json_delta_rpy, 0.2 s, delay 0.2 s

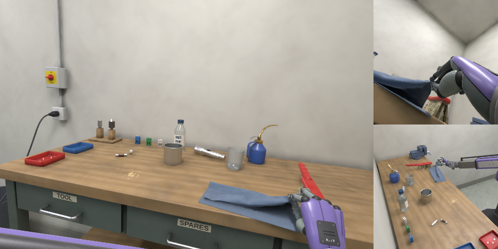R 560 -510 63, 98 7 -18, 17 2 98, 0, tips 15 43 120, 24 55 121, 6 54 121, -8 28 64, -17 31 56. Camera 70 -331 310, 96 22 -16, 23 -97 7

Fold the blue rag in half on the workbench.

{"arm": {"position": {"x": -3.6, "y": -0.1, "z": -11.0}, "rotation": {"roll": 0.0, "pitch": 5.2, "yaw": 0.5}}}
